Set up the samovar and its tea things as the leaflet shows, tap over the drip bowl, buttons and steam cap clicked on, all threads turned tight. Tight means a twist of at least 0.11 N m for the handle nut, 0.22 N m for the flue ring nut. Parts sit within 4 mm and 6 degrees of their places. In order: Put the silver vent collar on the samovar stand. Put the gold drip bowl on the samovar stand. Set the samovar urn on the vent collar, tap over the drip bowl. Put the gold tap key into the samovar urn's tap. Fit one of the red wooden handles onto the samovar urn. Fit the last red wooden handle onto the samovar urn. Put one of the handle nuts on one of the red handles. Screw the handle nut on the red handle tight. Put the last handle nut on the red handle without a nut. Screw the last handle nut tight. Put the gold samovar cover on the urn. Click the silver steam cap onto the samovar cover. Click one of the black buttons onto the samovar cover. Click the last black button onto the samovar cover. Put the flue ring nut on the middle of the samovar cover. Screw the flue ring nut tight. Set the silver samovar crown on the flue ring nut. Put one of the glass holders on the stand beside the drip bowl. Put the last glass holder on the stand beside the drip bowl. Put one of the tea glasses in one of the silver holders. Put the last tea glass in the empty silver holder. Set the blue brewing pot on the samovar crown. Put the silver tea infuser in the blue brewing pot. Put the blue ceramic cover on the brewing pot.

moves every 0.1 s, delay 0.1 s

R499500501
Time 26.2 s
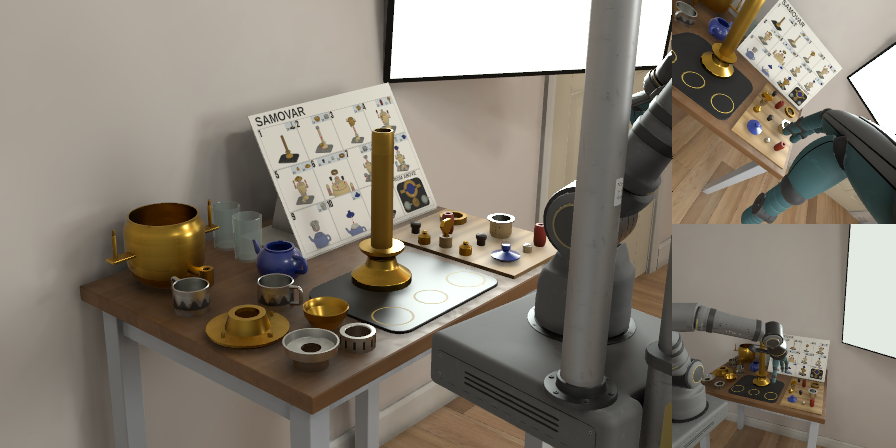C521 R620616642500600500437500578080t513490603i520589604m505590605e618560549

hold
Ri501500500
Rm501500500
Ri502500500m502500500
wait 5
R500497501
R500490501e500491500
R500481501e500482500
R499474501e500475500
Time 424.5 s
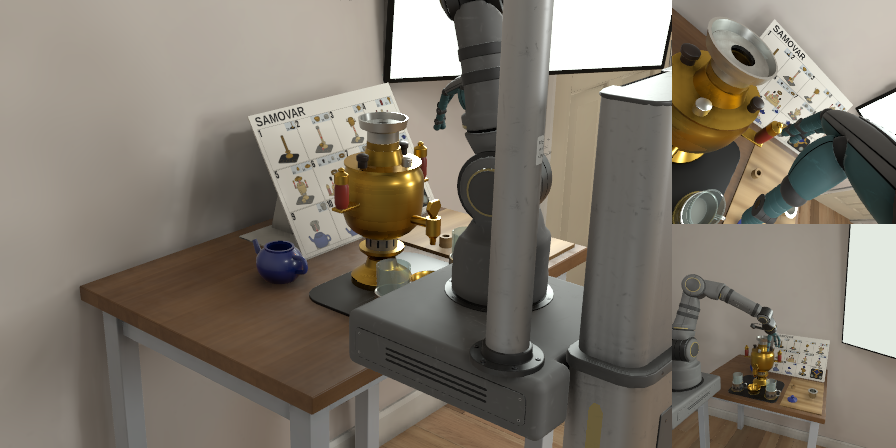C521 R552610666500600501446500584080t512489603i520588605m505589605e545540576

R460455519500510500500e478504495
R453461515500510500500e472507497
R446469510500511500500e468509495
R441476503500511501500e466510491
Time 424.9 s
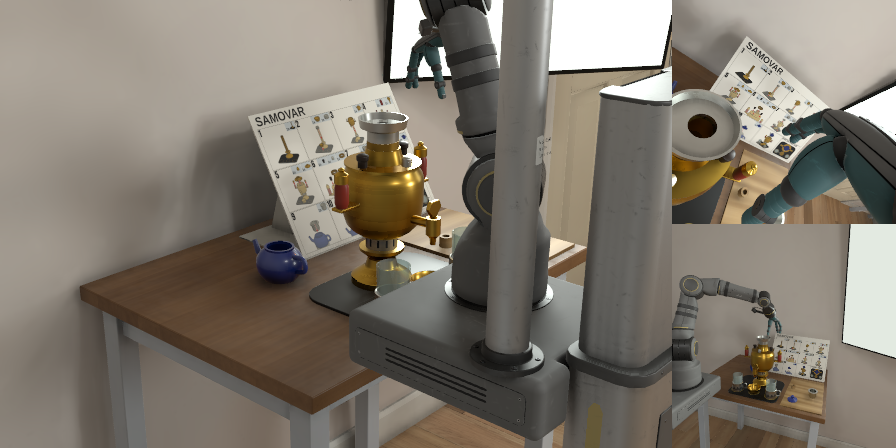C521 R534592673501600500459500591080t512489603i520588605m505589605e535542573

R439486496500511501500
R439495490500511500500
R439506489500511500500
R440515491500511500500
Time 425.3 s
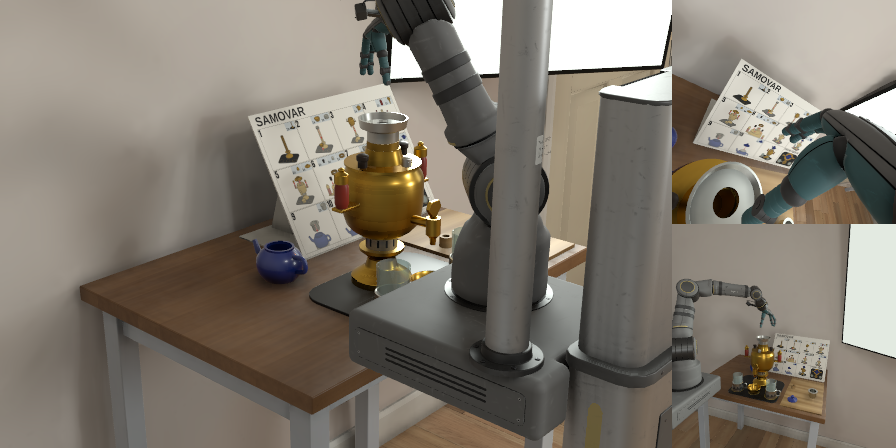C521 R512589670501600500472500596080t512489603i520588605m505589605e522547567

R443525497500511501500
R447533501500511500500
R452541504500511500500e465534502
R457546505500511500500e467536503
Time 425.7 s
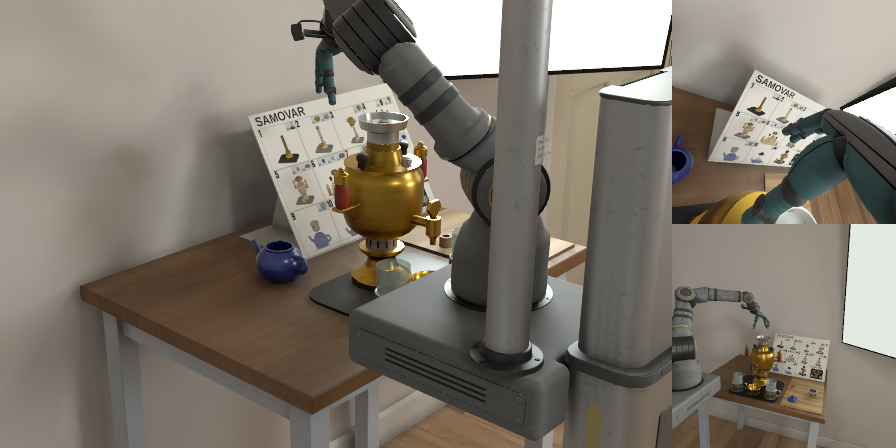C521 R494598669501600500484500599080t512489603i520588605m505589605e512554566

R463551505501510501500e471536504
R468554504501510501500
R474558503500510501500
R479560502500510500500
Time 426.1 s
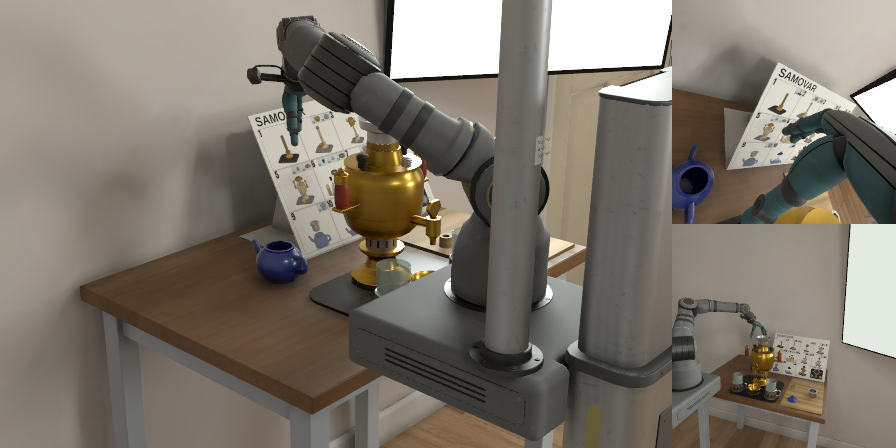C521 R480618670500600500498500600080t512489603i520588605m505589605e501567567

R484561502500510500500
R488562502500510500500e485539504
R491562501500510501500e487540505
R494563501500509501500e490540505
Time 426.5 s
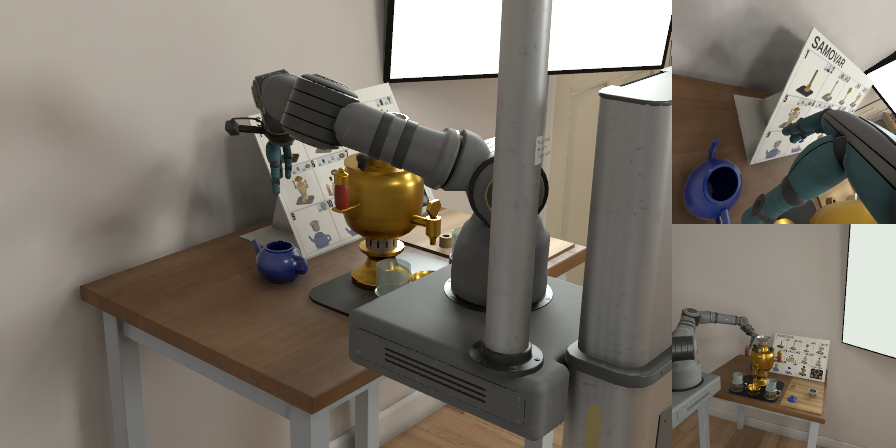C521 R474640671501600500511500599080t512489603i520588605m505589605e495580569

R497560500500509501500e493538505
R499553501501508500500
R500534500
hold
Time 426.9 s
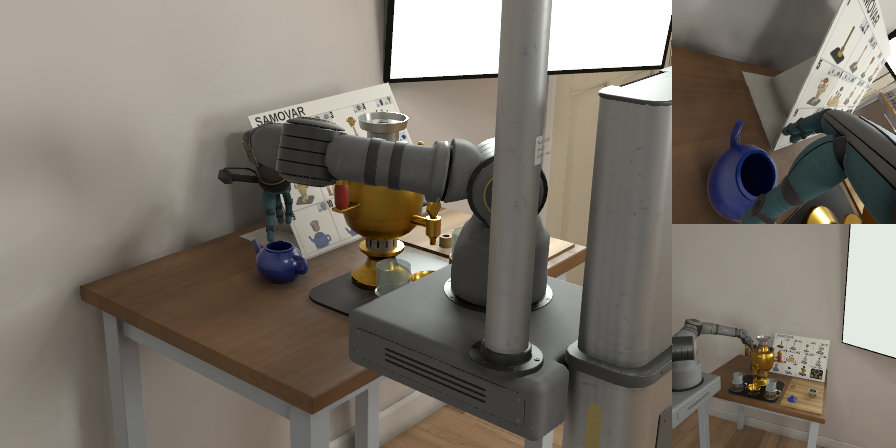C521 R472663671500600500522500597080t512489603i520588605m505589605e491597571

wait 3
R500500501
hold
Rt500498499i500505498m500502499
Rt501491496i499512494m500508496
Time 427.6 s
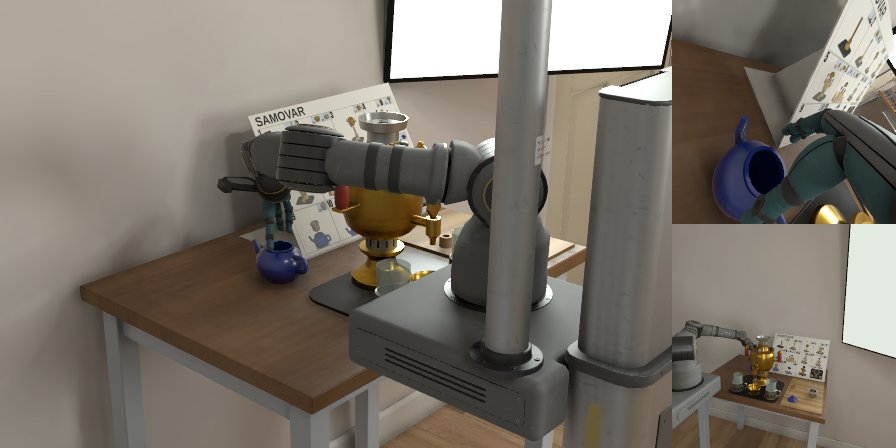C521 R472664671500600500522500597080t512489603i520588605m505589605e491597572

Rt500484491i498515491m499515491
Rt499482488i498518487m499516489
Rm498511492
Rt500494494i499507493m499509493
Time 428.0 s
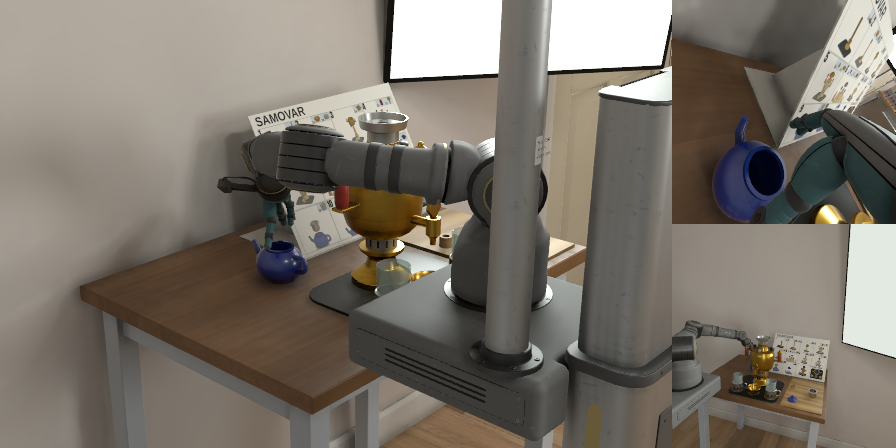C521 R472664671500600500522500597080t512473594i518604596m504604596e491597572

Rt501497497i500504496
Rt500499498i500502498
R501500500t500502501i500495503m500496503
R501503500t500508506i500493505m500494504
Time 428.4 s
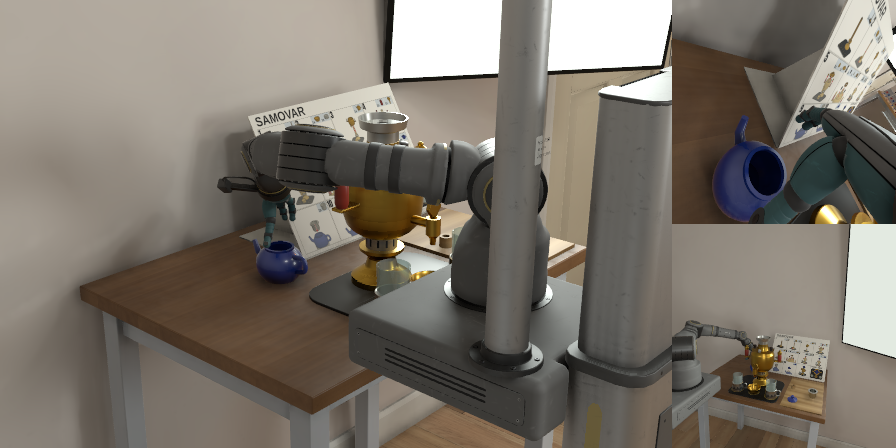C521 R472664671500600500522500597080t512469590i518610590m503611591e491597572

R500507500t501509507i500494504m500494504
R500510501t501503503i500496504m500495504
R500512501i500496503m500495504
R501514501t500499499
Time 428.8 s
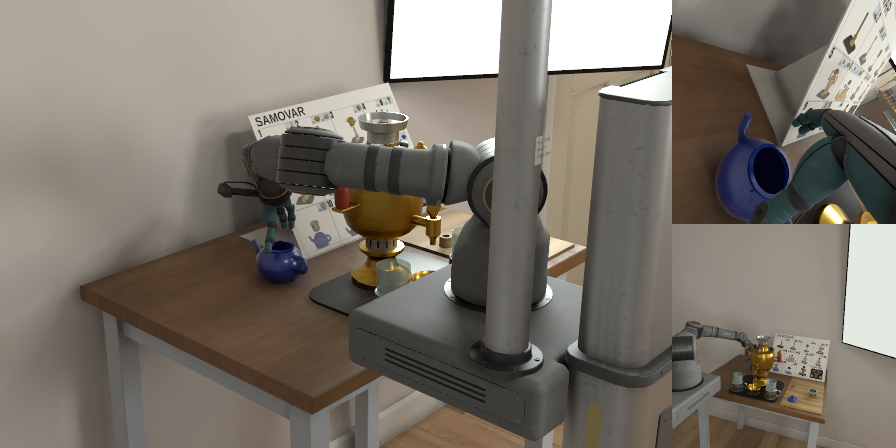C521 R472666671500600500522500597080t513476596i518603596m504604597e491598572

R500514500t500502501
R500514500t500503502
R500512500t500502501i500498502m500498501
R501511500t500509504i500492503m500495501
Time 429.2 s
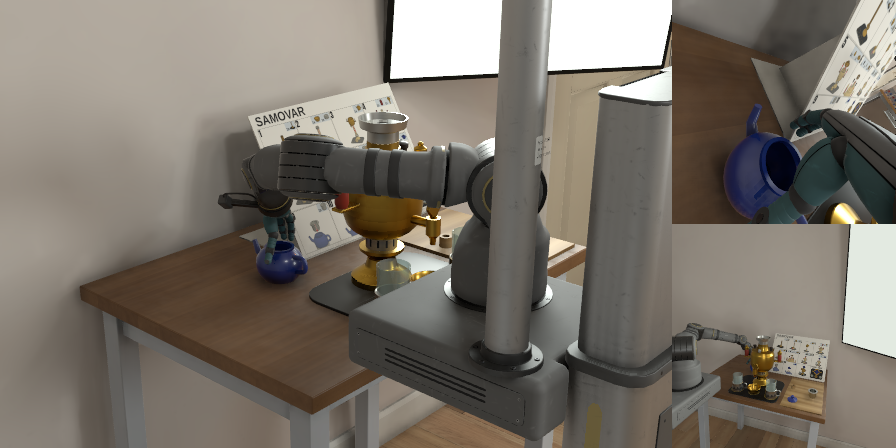C521 R472672671500600500522500597080t513477596i518600597m504601599e491601573

R500509500t500501501i500499500m500499500
R500508500i500502499m500502500
R500506501m500503499
R501504501
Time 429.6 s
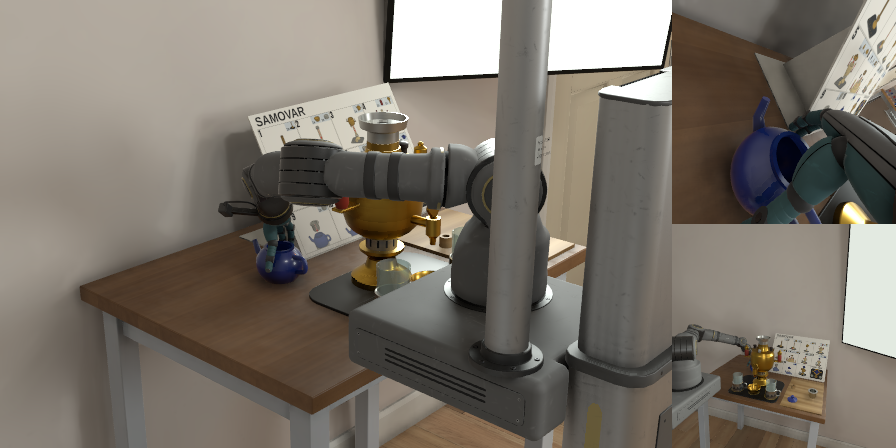C521 R472675671500600500522500597080t513480598i518599598m504600599e491603573

hold
hold
Rt500502501i500496503m500498502
Rt500509505i500490506m500492505
Rt500512506i500486507m500488506
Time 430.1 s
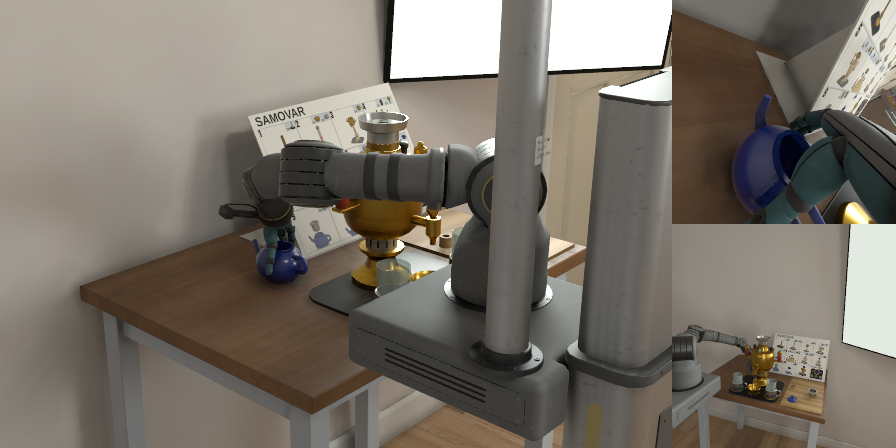C521 R472676671500600500522500597080t513479598i518600598m504600599e491604574

Ri500484505m500488505
Rt500509503i500486502m500488502
Rt500504501i500501500m500490501
Rt499500500i500506499m500494500
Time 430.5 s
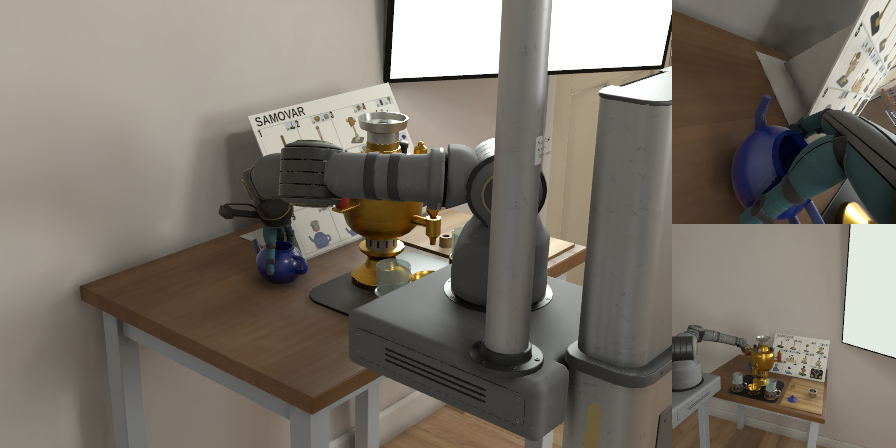C521 R472676671500600500522500597080t513489603i518584605m504587605e491603574

Rt500505501i500493501m500499500
Rt500517504i500482502m500494501
Rt501530504i499475502m500490501
Rt501534503i499479501m500488500
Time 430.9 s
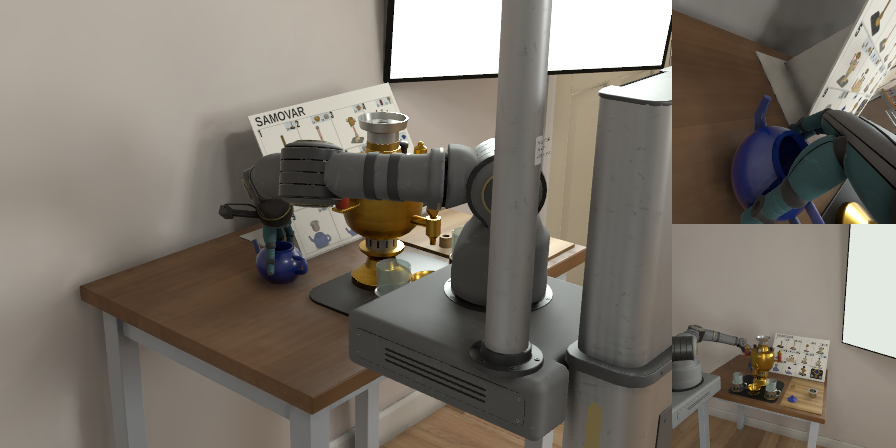C521 R472676671500600500522500597080t513490603i518583605m503584605e491603574

hold
Ri499479501
Rt500532503
Rm501488500
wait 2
R500500500500500500500
R501491500500498500500
R501474500500494500500
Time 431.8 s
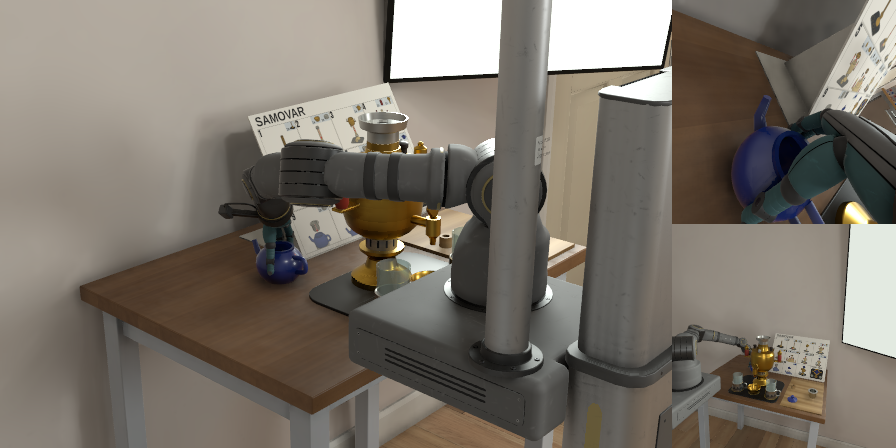C521 R472675671500600500522500598079t513491604i518583605m503584605e491603574

R501456501500489500500e501466494
R501442500500484500500e504455494
R502437500500481500500e509448495
R503435500500479500500e514445498
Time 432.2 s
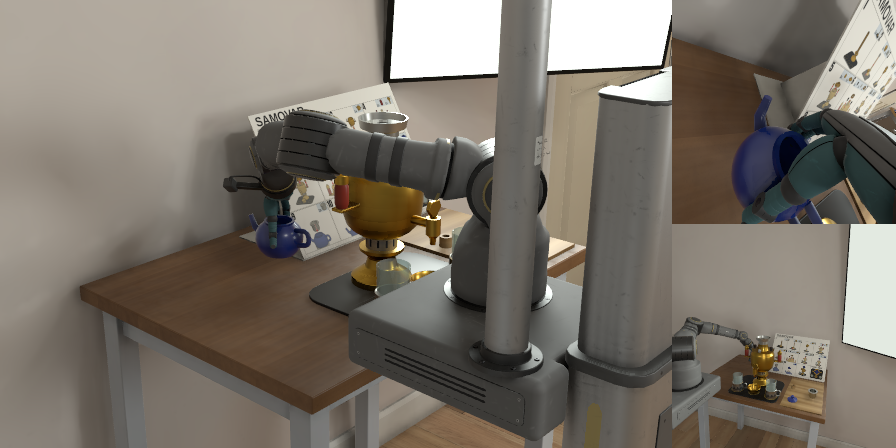C521 R473657671500600500504500600079t513491604i518583605m503584605e493588571

R505435500499479500500
R506435500499479500500
R509435500500479500500
R511436499500478500500
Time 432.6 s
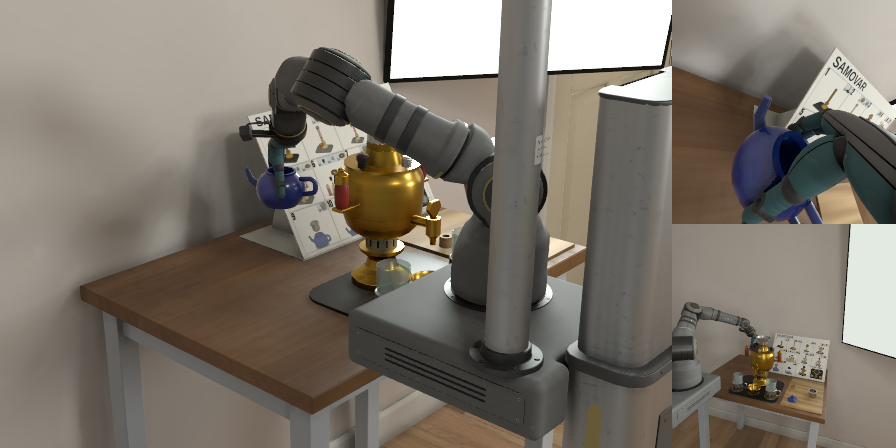C521 R474636670500600500480500598079t513491604i518583605m503584605e498572571

R514437498500478500500e531461502
R516438498500478499500
R520441497500478499500
R525444497499478500500
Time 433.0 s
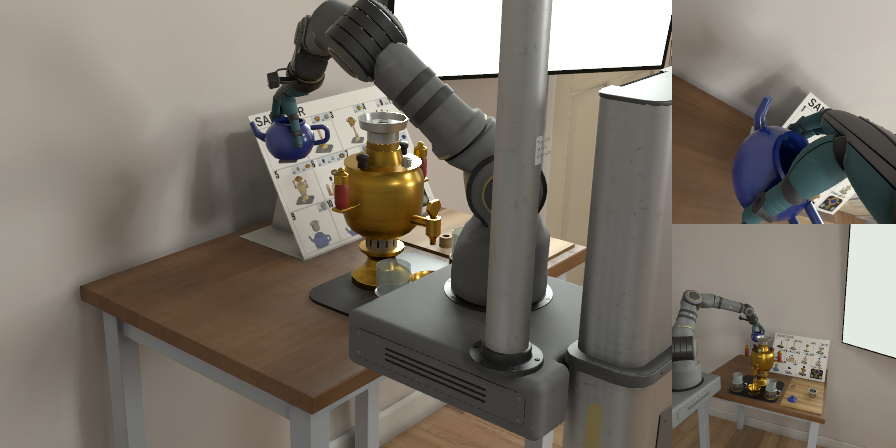C521 R480610670501600501451500587079t513491604i518583605m503584605e513554572

R531450496499478500500
R536456495499478500500
R541466494500478500500
R545475494500478500500e529487506
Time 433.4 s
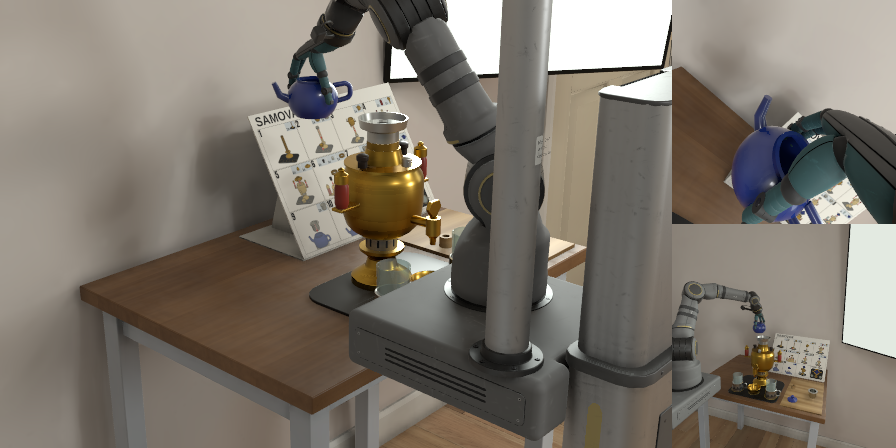C521 R493594668500600500429500570079t513491604i518583605m503584605e527545574

R547485493500478500500
R547494493499478499500t502531503i498479501
R545502493499478500500
R541508494499478500500
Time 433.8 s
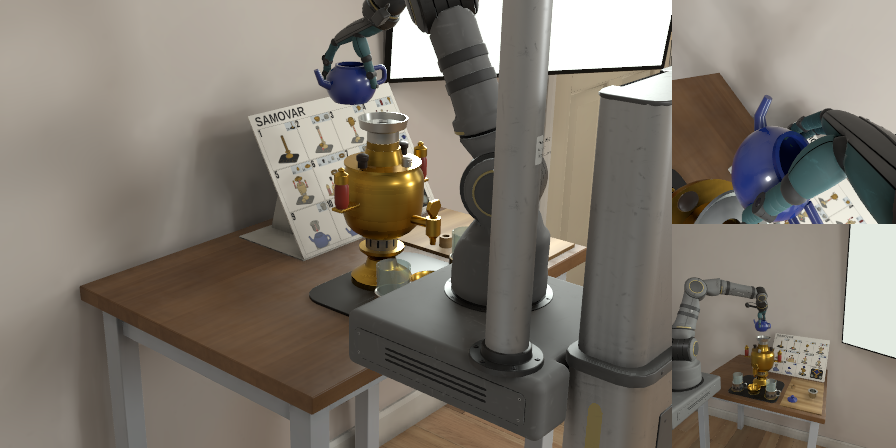C521 R510590665500600501412500547079t513491604i518583605m503584605e536542577

R532512495499480500500
R521513497499482499500
R512510498500487499500
R505505500500493500500
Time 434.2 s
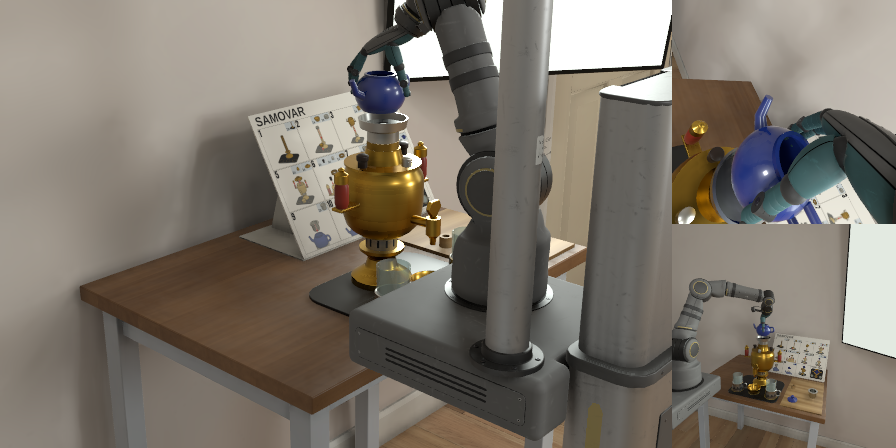C521 R519594664500600500404500527079t514491604i518583605m503584605e537543581

Rt500532503
R500500500
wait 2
R500501500501499499500
R500503500502499499500
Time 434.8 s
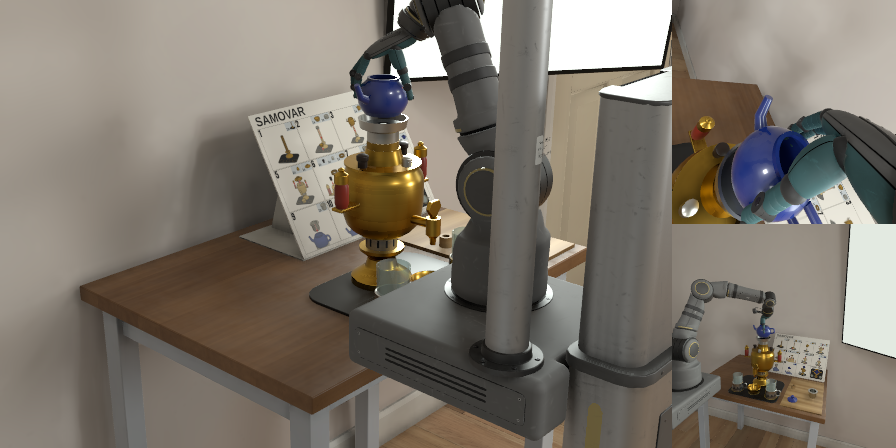C521 R520595664500600501403500524079t514491604i518583605m503584605e537544583

R500506499502499499500
R500508500
R500510500t499531503
R500510500
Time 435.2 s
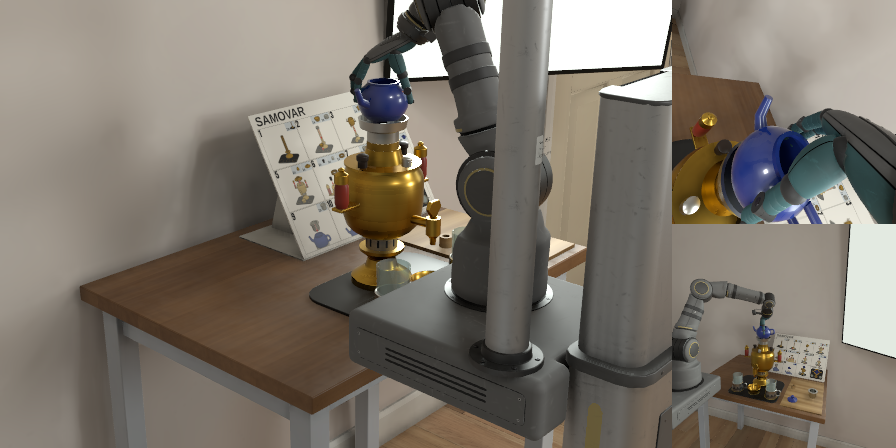C521 R520598664501600503403500522079t514491604i518583605m503584605e537544582

R500507500
hold
hold
R500501501t500524503i499485501m501491500
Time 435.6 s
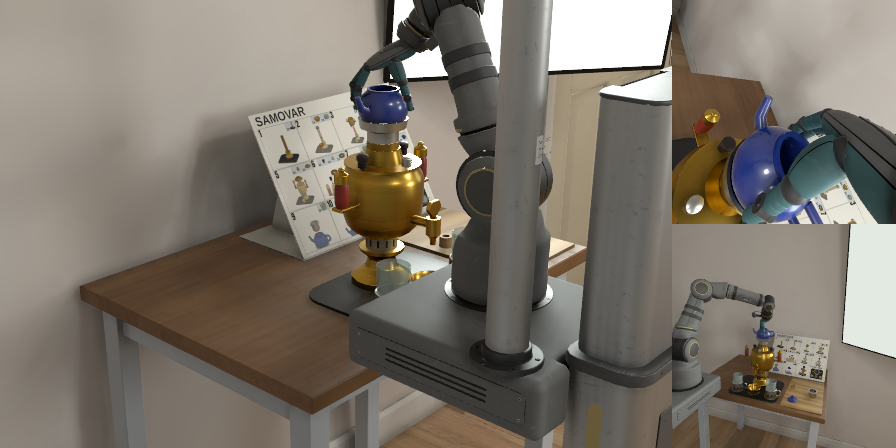C521 R520600664501600503403500522080t513490603i518584605m503584605e537544582

Rt500508502i500495501m500497500
Rt500499500i500501500m500501500
Rt500499499i500501500m500501500
Rt500498499i500501500m500502500
Rt500497498i500502500m500502500
Rt499494497i500506499m500507499
R500500500t498491495i500513494m500511496
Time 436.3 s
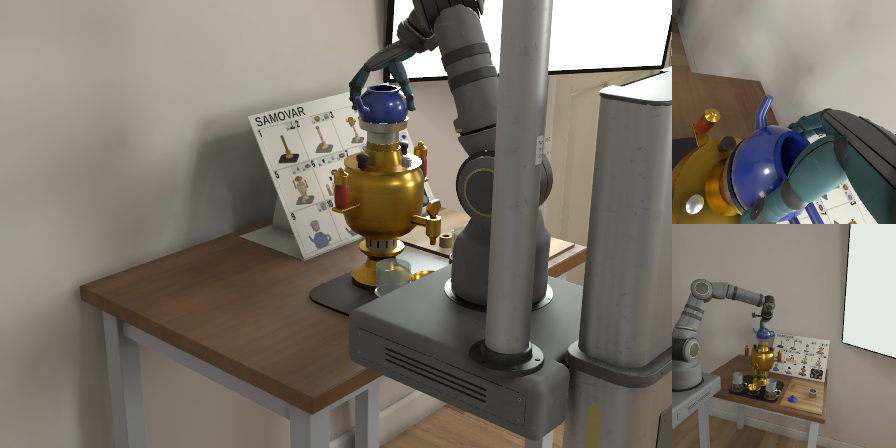C521 R520601664501600503403500522080t513488602i518586605m503586605e537544583

Rt500494497i499511494
Rt501498499i499506496
R500497500i500504497
R500485501
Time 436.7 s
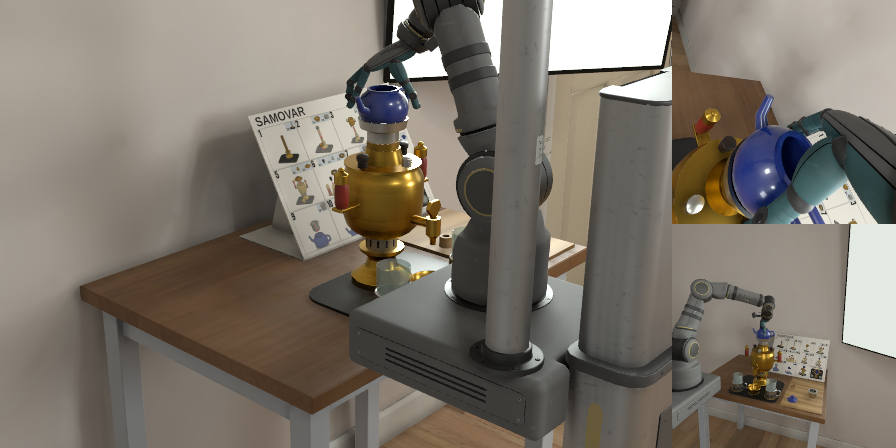C521 R520601664501600503403500522080t512481599i517595601m503597601e537544582

R500471501e500499498
R503462504500505500500
R509462508500510500500t500502501i500494503m500497502
R522475519499516500500t500508504i500489504m500491504
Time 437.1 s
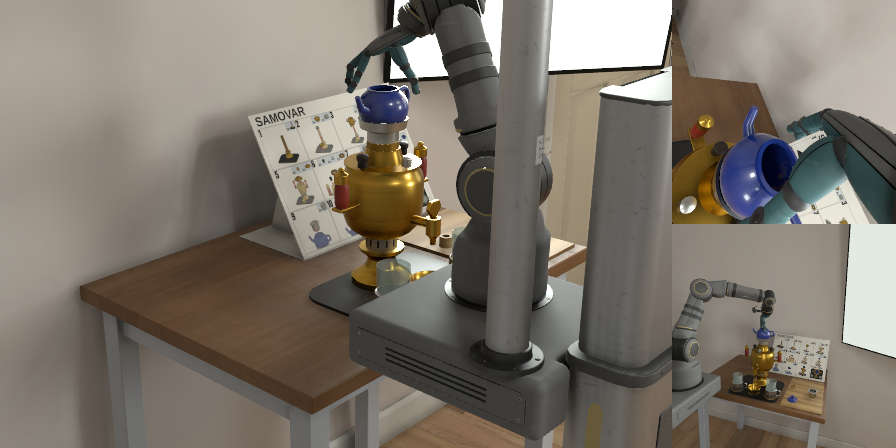C521 R520592664501600503403501524080t513482599i518596601m503597601e537543582

R535491530499519500500t500511505m500487504
R543507538499520500500t500511504m500487502
R545516540500520500500t500511502i500498499
R546523539501519500500t500507501i500501499m500495500e502519533
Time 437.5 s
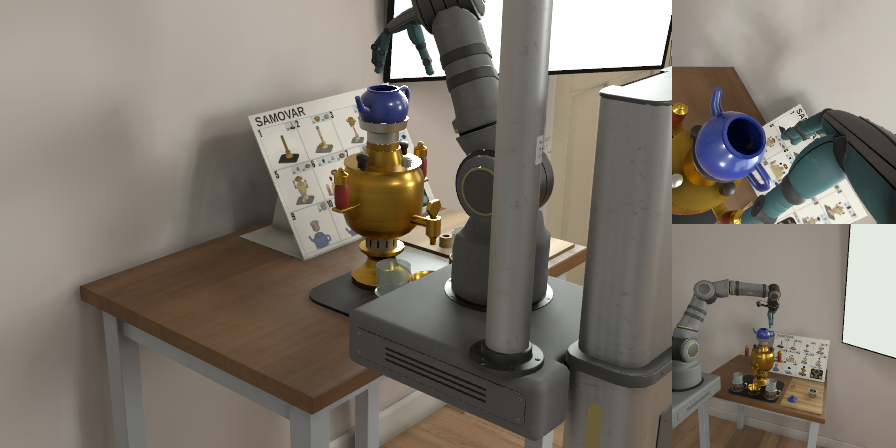C521 R533588675502600501412501547077t513492604i517582606m503584605e538547591

R545527538501519500500
R544530538501519500500t500503500i500501500m500498500
R543532537500518500500t500509501i500496501m500497500
R542535536500518500500t500499500i500498500m501500500
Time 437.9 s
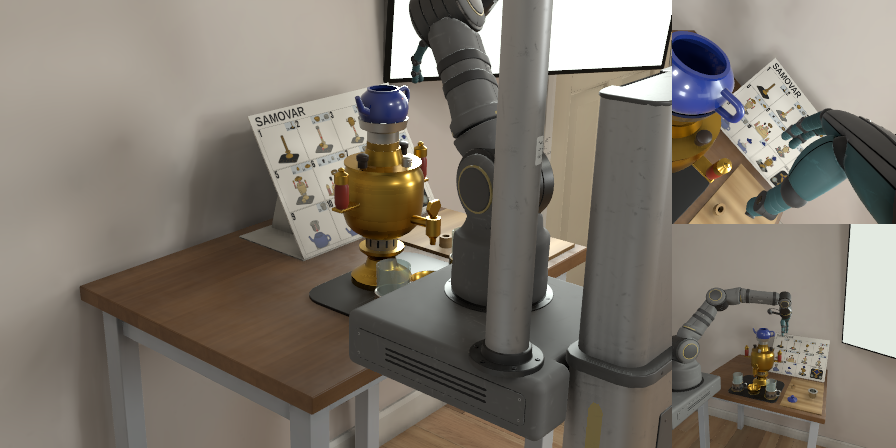C521 R547596687502600501424501565071t513498605i517583606m503581605e539553600

R540538535501518500500m500501500
R538540533501518500500t500495499
R537543532501518500500e513531526
R535545530501518500500
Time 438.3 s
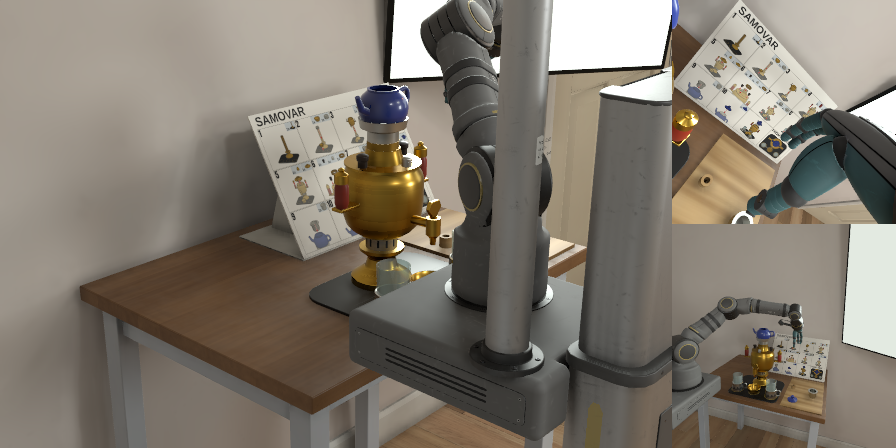C521 R564611702501600500443501582070t513498605i517581606m503581605e546566613

R533548529501518500500
R530551526501518500500
R527554523501518500500
R522557520501518499500
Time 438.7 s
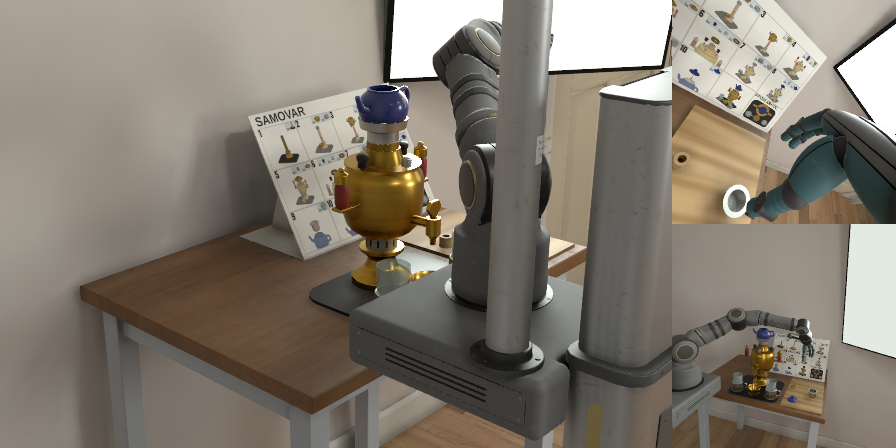C521 R575627711501600499460501592070t513498604i517581606m503581605e551575619

R518559517501518499500
R514561513501518500500
R510562509501518500500e498535508
R506559505501517500500
